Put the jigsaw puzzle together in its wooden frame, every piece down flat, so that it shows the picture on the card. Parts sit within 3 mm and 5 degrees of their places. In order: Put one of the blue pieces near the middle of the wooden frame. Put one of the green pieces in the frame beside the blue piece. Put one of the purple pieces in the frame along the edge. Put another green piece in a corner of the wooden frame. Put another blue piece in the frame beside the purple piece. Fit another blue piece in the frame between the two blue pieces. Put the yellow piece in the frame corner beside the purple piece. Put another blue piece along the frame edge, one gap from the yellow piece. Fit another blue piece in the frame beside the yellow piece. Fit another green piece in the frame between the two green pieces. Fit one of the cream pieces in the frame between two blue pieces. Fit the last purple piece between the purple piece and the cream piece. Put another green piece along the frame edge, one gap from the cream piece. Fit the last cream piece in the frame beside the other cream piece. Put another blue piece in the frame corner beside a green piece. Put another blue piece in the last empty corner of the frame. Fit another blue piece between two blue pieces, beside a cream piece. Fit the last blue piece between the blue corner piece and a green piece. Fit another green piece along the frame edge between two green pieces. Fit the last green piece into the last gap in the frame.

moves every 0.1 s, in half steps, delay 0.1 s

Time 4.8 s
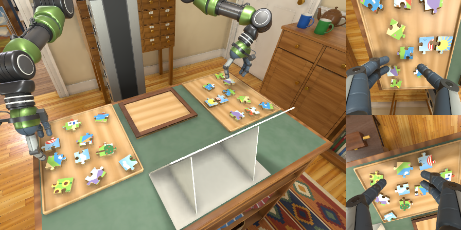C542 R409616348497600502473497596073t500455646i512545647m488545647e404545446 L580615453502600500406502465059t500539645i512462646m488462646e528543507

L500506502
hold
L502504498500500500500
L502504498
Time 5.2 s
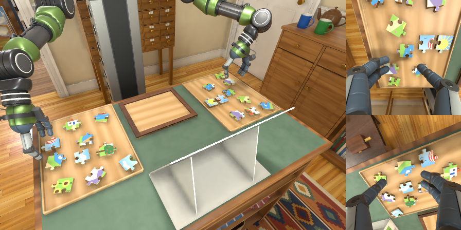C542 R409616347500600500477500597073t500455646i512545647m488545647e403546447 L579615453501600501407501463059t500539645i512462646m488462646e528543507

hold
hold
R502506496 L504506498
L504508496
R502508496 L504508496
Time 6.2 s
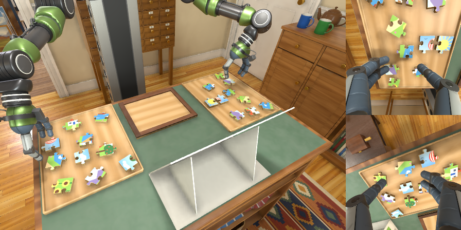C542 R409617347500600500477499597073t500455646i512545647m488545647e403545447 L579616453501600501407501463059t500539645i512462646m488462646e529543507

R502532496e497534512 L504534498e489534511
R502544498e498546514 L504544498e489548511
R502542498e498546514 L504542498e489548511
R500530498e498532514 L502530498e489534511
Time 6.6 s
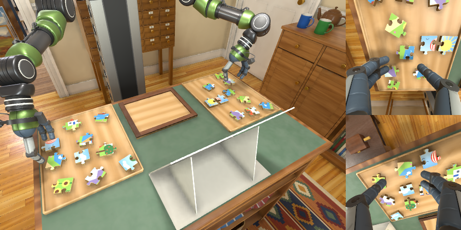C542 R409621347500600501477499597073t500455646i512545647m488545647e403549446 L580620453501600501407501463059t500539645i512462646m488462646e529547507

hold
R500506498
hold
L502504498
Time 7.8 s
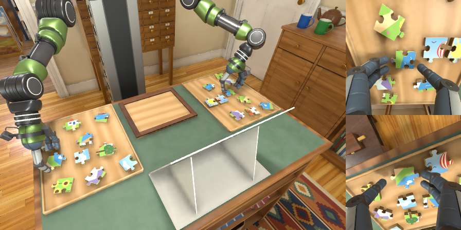C542 R408634348500600502478498598073t500455646i512545647m488545647e403552444 L579634452500600500407500463059t500539645i512462646m488462646e531549505

R500508498
hold
hold
L502510498
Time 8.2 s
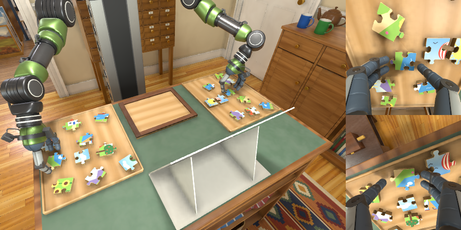C542 R408635348500600501478499598073t500455646i512545647m488545647e403552444 L579635452500600500407500463059t500539645i512462646m488462646e532548504

L502516498502500498500
L502522498
L502522498t500497500i500504500m500504500
R502504498 L502520498i500502500m500502500
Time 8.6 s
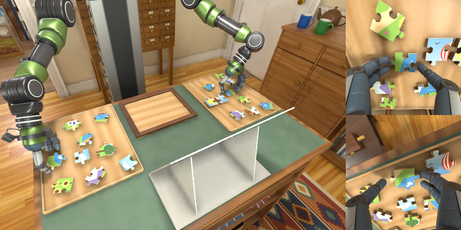C542 R408635348500600501478499598073t500455646i512545647m488545647e403552444 L579637452501600501407501463058t500538645i512463646m488463646e532548504

L502516498t500497500i500503500m500503500
L502512498t500495500i500505500m500505500
Lt500495500
Lt500495500i500505500m500505500
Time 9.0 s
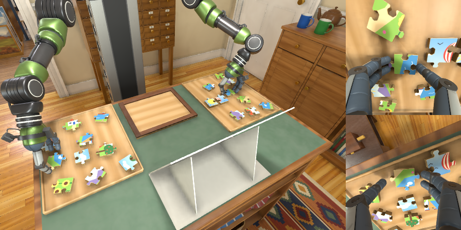C542 R408635348500600501478499598073t500455646i512545647m488545647e403552444 L578639452501600500407501463050t500534646i512467646m488467646e533547503

Lt500499500i500500501m500500501
Lt500496499i500502500m500502500
Lt500494499i500504500m500503500
Li500504499m500504499
Li500505499m500505499
Lt500495499i500505499m500505499
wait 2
L502496498
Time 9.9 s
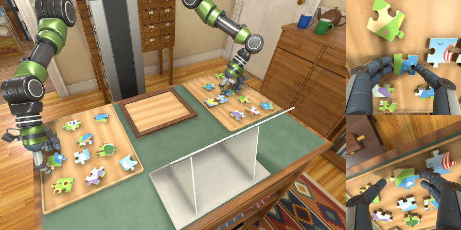C542 R408635348500600501478499598073t500455646i512545647m488545647e403552444 L579639452501600500407501463047t500532645i512468647m488468646e533547503

L502486498
L502476498
L498472496500502500500
L479476490500512500500
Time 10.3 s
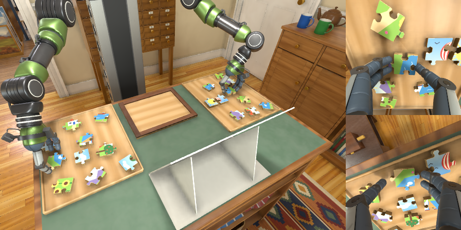C542 R408635348500600501478499598073t500455646i512545647m488545647e403552444 L579635452501600500407501463047t500532645i512468647m488468646e532548504

L452482481498524500500
L414490469498542498500
L385494460498554496500
L368496456498562496500
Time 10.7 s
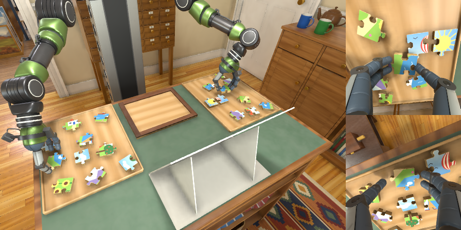C542 R408635348500600501478499598073t500455646i512545647m488545647e403552444 L568632448502600499402502480047t500532645i512468647m488468646e526551506

L364498454496564498500
L364500454496566498500
L362502453496566498500
L362506455496566498500
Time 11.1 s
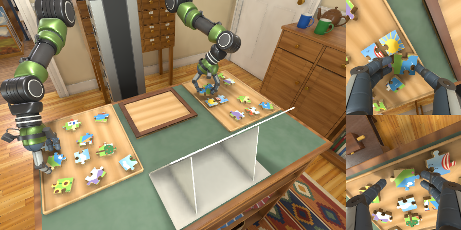C542 R408635348500600501478499598073t500455646i512545647m488545647e403552444 L543631440504600495402505520047t500532645i512468647m488468646e515554507

L362506455496566498500
L364508454496566498500
L364510454498564498500
L364512452500564500500
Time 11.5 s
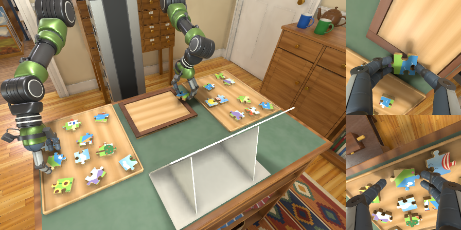C542 R408635348500600501478499598073t500455646i512545647m488545647e403552444 L518631432504600492419508558047t500532645i512468647m488468646e507554505

L366512454504564500500
L383514458508556501500
L406514466510546501500
L439512476510530501500
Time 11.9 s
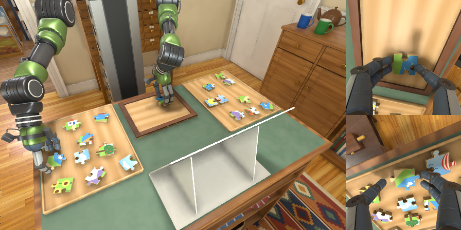C542 R408635348500600501478499598073t500455646i512545647m488545647e403552444 L495633425502600494445506584047t500532645i512468647m488468646e502551495

L466510486510516501500
L487508493
hold
hold
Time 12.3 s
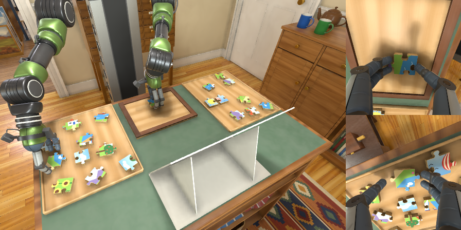C542 R408635348500600501478499598073t500455646i512545647m488545647e403552444 L488634423501600499454502589047t500532645i512468647m488468646e498547486

hold
hold
R502508498498500500500 L504510496500502498500
R502514498 L504514496
R504520500 L504518496
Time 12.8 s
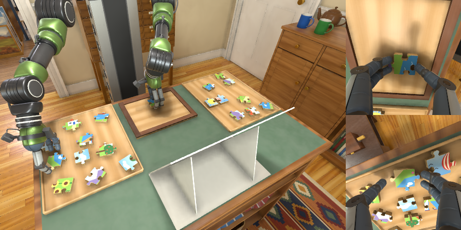C542 R408636348500600501478499598073t500455646i512545647m488545647e403552444 L488634423502600499455502589047t500532645i512468647m488468646e498547485

R504520498t500503500i500497500m500497500 L504520498
R504518498i500498500m500498500 L504520498
R502514498i500497500m500497500 L504518498t500496499i500504499m500503499
Rt500505500i500495500m500495500 Lt500499500i500501500m500501500
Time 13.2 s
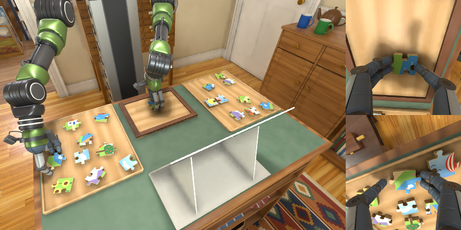C542 R408638348500600500478500598070t500456646i512543647m488543647e403551443 L489637423502600499455502589047t500532645i512468647m488468646e498546484

R502506498 Lt500501500i500499500m500499500
Rt500505500i500495500m500495500 Lt500502500i500498500m500498500
Rt500500499i500500499m500500499 Lt500503500i500496500m500496500
Rt500504499i500498499m500498499 Lt500503500i500497500m500497500
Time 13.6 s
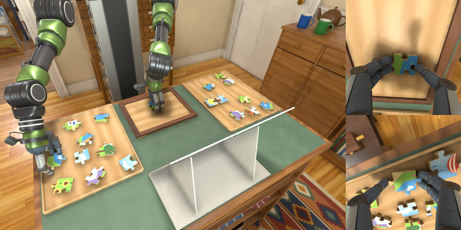C542 R408639348500600500478500598063t500460646i512539647m488540647e403551442 L489638423502600499455502589050t500534645i512466647m488467646e498546484

Rt500506499i500496499m500496499
Ri500496500m500496500
Rt500506500i500495500m500495500 Lt500501500
hold
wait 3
